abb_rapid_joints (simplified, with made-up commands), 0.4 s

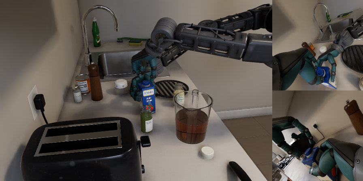R joints 82 3 -108 36 17 29 154, 737 121 85, -15 95 -28, 99 16 3, 47, tips 20 12 124, 22 74 125, 4 74 125, -13 73 123. L joints 93 21 -82 45 105 -65 -24, 734 118 155, -5 -6 -100, -68 73 -1, 25, tips 15 -19 124, 15 -75 125, 6 -44 74, -10 -40 66. Torso joints 396. Camera 841 946 525, -7 -89 -45, -99 10 -5
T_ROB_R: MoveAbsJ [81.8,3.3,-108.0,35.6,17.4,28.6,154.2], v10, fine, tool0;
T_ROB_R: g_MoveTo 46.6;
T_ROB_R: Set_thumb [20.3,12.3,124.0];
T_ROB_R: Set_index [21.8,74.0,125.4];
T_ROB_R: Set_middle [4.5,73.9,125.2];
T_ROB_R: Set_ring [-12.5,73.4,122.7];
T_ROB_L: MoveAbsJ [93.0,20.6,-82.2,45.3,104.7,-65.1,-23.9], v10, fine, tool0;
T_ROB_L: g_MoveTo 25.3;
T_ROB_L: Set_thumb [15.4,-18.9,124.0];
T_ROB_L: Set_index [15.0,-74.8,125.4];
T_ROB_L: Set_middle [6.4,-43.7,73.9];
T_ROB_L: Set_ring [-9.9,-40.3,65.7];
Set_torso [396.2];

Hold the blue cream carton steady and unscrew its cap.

T_ROB_R: MoveAbsJ [81.7,3.5,-108.4,36.2,17.3,28.3,154.5], v20, fine, tool0;
T_ROB_R: g_MoveTo 31.9;
T_ROB_R: Set_thumb [18.8,50.4,114.0];
T_ROB_R: Set_index [20.6,50.5,119.0];
T_ROB_R: Set_middle [3.8,62.0,122.0];
T_ROB_R: Set_ring [-12.3,68.1,121.8];
T_ROB_L: MoveAbsJ [92.6,20.7,-82.1,45.3,104.6,-64.9,-24.1], v10, fine, tool0;
T_ROB_L: Set_thumb [15.3,-19.0,124.0];
T_ROB_L: Set_index [14.9,-75.0,125.4];
T_ROB_L: Set_middle [6.4,-43.7,74.0];
T_ROB_L: Set_ring [-9.9,-40.3,65.8];
